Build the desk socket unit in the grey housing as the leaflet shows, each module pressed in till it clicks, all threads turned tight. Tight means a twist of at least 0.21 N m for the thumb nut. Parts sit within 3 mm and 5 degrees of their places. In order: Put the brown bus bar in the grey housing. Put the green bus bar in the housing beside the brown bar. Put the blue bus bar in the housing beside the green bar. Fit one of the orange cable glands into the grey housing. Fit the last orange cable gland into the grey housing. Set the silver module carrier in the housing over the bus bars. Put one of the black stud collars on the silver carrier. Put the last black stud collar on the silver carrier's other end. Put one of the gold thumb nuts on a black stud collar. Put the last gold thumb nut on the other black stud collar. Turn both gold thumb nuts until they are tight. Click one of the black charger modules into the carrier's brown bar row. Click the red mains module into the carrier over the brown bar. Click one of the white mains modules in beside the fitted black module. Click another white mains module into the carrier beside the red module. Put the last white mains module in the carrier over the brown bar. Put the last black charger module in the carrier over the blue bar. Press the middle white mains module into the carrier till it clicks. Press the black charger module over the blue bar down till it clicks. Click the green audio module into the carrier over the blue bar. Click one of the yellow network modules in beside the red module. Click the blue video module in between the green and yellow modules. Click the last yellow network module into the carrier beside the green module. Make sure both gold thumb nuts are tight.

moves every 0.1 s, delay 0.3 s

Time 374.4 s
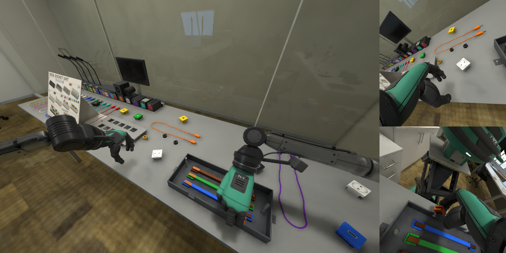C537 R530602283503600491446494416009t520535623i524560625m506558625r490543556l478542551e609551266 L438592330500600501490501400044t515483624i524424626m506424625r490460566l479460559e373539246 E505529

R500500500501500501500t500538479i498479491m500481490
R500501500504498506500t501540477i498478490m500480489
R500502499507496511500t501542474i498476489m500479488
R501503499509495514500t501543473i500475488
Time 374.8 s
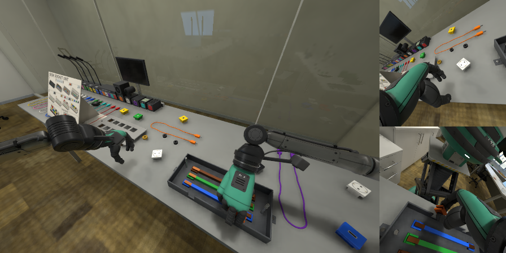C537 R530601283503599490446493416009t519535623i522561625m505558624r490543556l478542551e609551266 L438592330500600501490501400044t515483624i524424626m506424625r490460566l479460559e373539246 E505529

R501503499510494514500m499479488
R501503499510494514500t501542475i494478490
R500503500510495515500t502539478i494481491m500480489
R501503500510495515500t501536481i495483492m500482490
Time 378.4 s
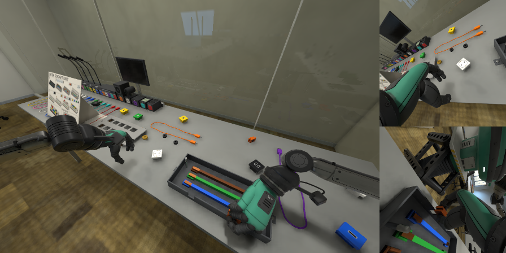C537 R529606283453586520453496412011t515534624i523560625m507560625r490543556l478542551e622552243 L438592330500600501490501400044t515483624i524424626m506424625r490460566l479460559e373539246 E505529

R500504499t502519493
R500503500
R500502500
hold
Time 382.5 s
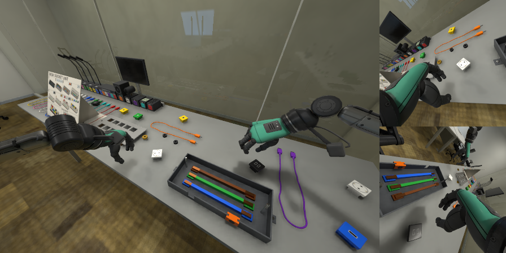C537 R556587331499597523400497509027t515526624i523567625m506568625r490540566l479539559e622544248 L438591330500600501490501400044t515483624i524424626m506424625r490460566l479460559e373539246 E505529

R533517558494541505500e481500529
R531518555495539505500
R524520541497529504500
R515521526498518502500
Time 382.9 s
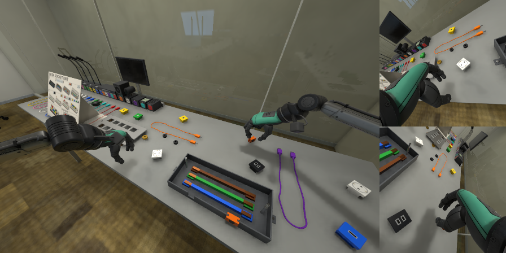C537 R570594355505600508423499564027t515526624i523567625m506568625r490540566l479539559e616545259 L438592330500600501490501400044t515483624i524424626m506424625r490460566l479460559e373539246 E505529

R508515511500509500500
R502507504
hold
hold
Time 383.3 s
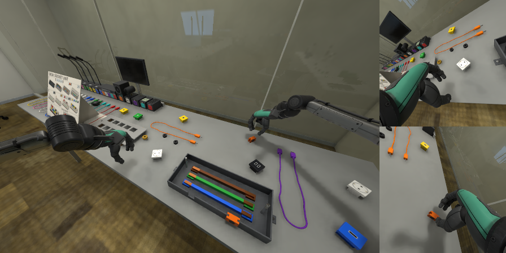C538 R579601371499600500456500590027t515526624i523567625m506568625r490540566l479539559e608546269 L438592330500600501490501400044t515483624i524424626m506424625r490460566l479460559e373539246 E505529

hold
hold
R499511498499500500500
R499521497499500501500
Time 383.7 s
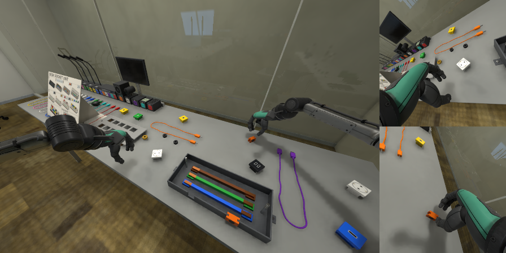C537 R580603373500600500458500591027t515526624i523567625m506568625r490540566l479539559e607547269 L438592330500600501490501400044t515483624i524424626m506424625r490460566l479460559e373539246 E505529

R499524498
R500517500
R499512500
R499508500t500501500i500499500m500498500
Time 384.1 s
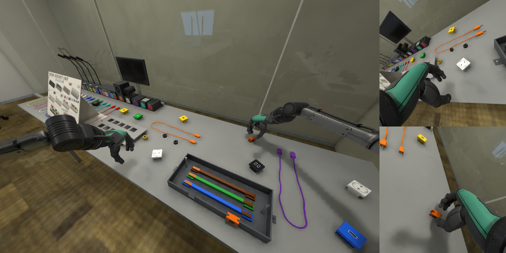C537 R579608372499600499458500591027t515526624i523567625m506568625r490540566l479539559e607549269 L438592330500600501490501400044t515483624i524424626m506424625r490460566l479460559e373539246 E505529

R500505499t500507500i500493500m500492500
Rt500501500i500499500m500499500
R500500500t501507499i500497500m500497499r500500499l500500499
Rt500502500i500497500m500497500r499500500l501500500
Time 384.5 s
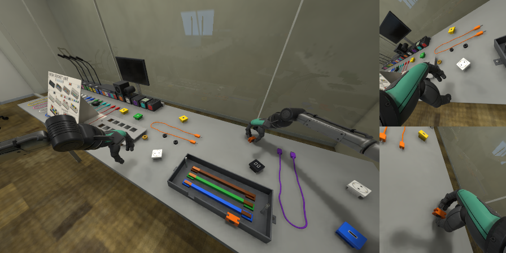C537 R579613372499600499458500591026t515526624i523567625m506567625r490540566l479539559e606551269 L438592330500600501490501400044t515483624i524424626m506424625r490460566l479460559e373539246 E505529

R500500500r500500501
Rt500501501i500496500m500496501r500500501l500500501
Rt500501500i500499500m500499500
R500498500t501510497i499496499m500497498r500500498l500500498
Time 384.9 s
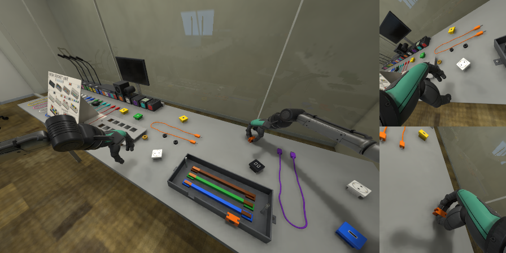C537 R579614372499600499458500591015t515532624i523562625m506562625r490540566l479539559e606551269 L438592330500600501490501400044t515483624i524424626m506424625r490460566l479460559e373539246 E505529

R500491500t502518494i499493497m500493496r500500497
R500483500t502519493i499491497m500492496r500500497l501500497
R500476500t502519493i499490496m499490496r500500497l501501497
R500474499r500500497
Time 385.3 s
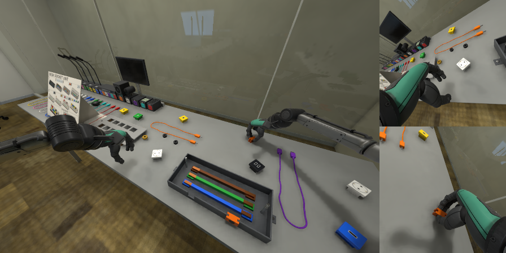C537 R579613372499600499458500591013t515533624i523560625m506560625r490540565l479539559e606551269 L438592330500600501490501400044t515483624i524424626m506424625r490460566l479460559e373539246 E505529

R500475500r500500497l501500498
R501480500m500491496r500500497l500500498
R500489500
Rr500501497l500500498
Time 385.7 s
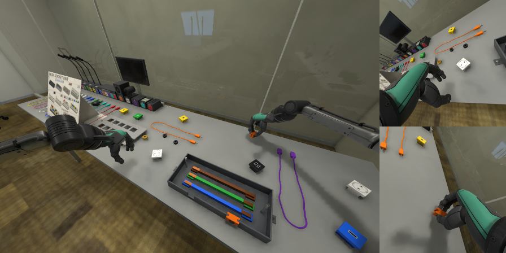C537 R579604372499600500458500591011t516534623i524560625m506559625r490540561l479540555e607548269 L438592330500600501490501400044t515483624i524424626m506424625r490460566l479460559e373539246 E505529

hold
Rl500501498
hold
R500499500i498491497r499501499 B499504493
Re500496500 B499511481
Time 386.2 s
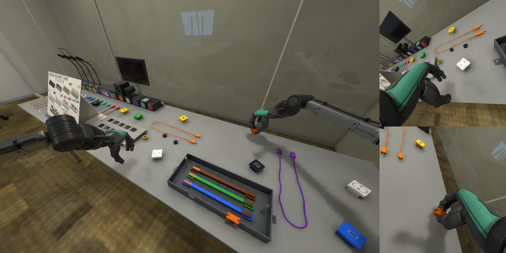C537 R579600372499600499458500591011t516534624i524560625m507559625r490541558l479540552e608547269 L438592330500600501490501400044t515483624i524424626m506424625r490460566l479460559e373539246 E505529

B498520467
Rr500501499l500501499 B498528455
B497535443
B498540433
B498543426
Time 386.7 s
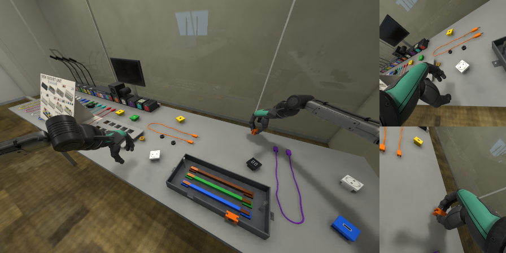C537 R579600372499600499458500591011t516534623i523560625m507560625r490541557l478541551e607546269 L437592330500600501490501400044t515483624i524424626m506424625r490460566l479460559e372539246 E505529

B498546422
B497548420
B497547420
B498545424
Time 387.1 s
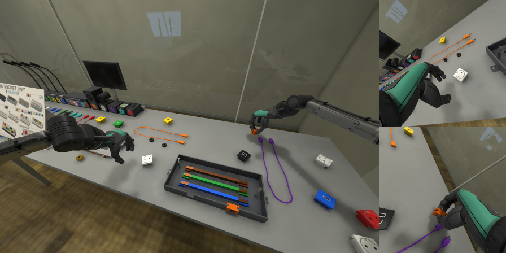C537 R579600372499600500458500591011t516534623i523560625m507560625r490542556l478542551e608546269 L438592330500600501490501400044t515483624i524424626m506424625r490460566l479460559e373539246 E505529

R500500500 B498542430
B498537438
B498530448
B498523461
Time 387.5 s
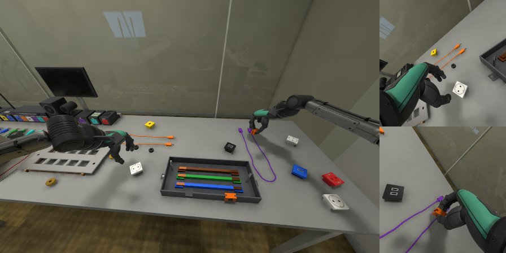C537 R580600372499600500458500591011t516534623i523560625m507559625r490542556l478542551e608546269 L438592330501600501490501400044t515483624i524424626m506424625r490460566l479460559e374539246 E505529

B498515475
B499507488
hold
hold
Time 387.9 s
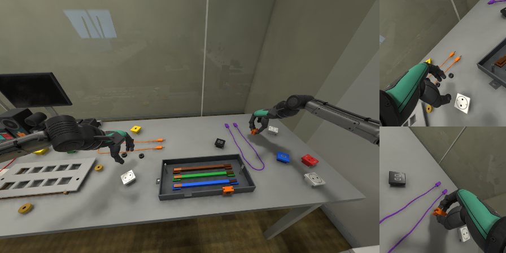C537 R580600372499600500458500591011t516534623i523560625m507559625r490542556l478542551e608546269 L438592330501600501490501400044t515483624i524424626m506424625r490460566l479460559e374539246 E505529

hold
hold
hold
R489499490500501500500 L486501498500499500500
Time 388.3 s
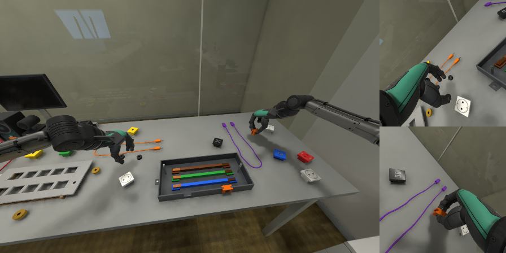C537 R579600372499600499458500591011t516534623i523560625m507559625r490542556l478542551e608546269 L438592330500600501490501400044t515483624i524424626m506424625r490460566l479460559e373539246 E505529

R477499480500502500500 L472502496500498500500
R463498468500504500500 L455504492500497500500
R453497460500505500500 L444505490501496500500
R448498456500505500500 L436505490501495500500
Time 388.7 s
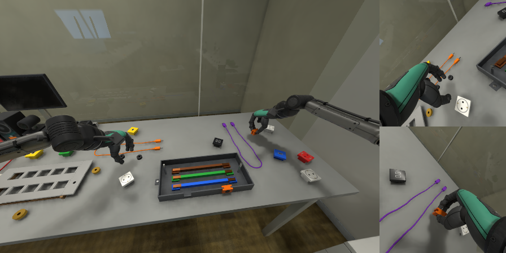C537 R578600371499600499459500591011t516534623i523560625m507559625r490542556l478542551e609546268 L436592330500600501491501400044t515483624i524424626m506424625r490460566l479460559e373537245 E505529

R447498456500505501500 L435505490501495500500
R446499456500505501500e503498496 L434506490500495500500e508474475
R446499455499506501500e499499502 L435506490500495500500
R446498455499506501500e494501508 L435506491501495500500
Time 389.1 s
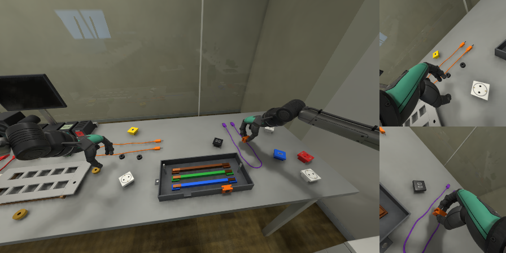C537 R561599356500600500465500593011t516534623i523560625m507559625r490542556l478542551e614545262 L415594327500600502496502400044t515483624i524424626m506424625r490460566l479460559e373520231 E505529

R446498455499505501500 L434506490501495501500
R447498456500505500500 L434506490501495501500
R447498455500505500500 L435506491500495501500
R447498455500506500500e472507529 L437507491500496500500
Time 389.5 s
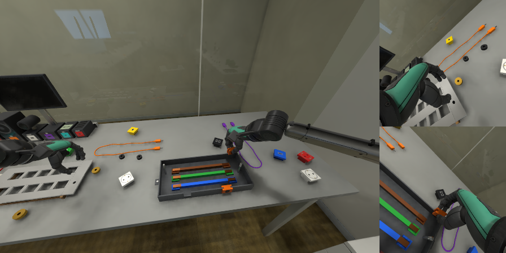C537 R539599338499600500472499596011t516534623i523560625m507559625r490542556l478542551e614545262 L388596323501600502503502400044t515483624i524424626m506424625r490460566l479460559e376511223 E505529

R447498456499506500500e465507533 L441509491500496500500
R447500457499505500500e457509534 L456514493501497501500
R451503459500504500500e453511531 L473516496
R463508468500504500500 L489511498500499501500
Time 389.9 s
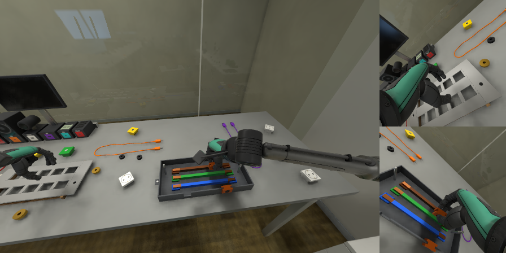C537 R517598319499600501479499598011t516534623i523560625m507559625r490542556l478542551e606548270 L361599319500600503510503401044t515483624i524424626m506424625r490460566l479460559e375514219 E505529

R477512479 L497504499
R490509491 L500499500
R497504497
R500501500500500501500
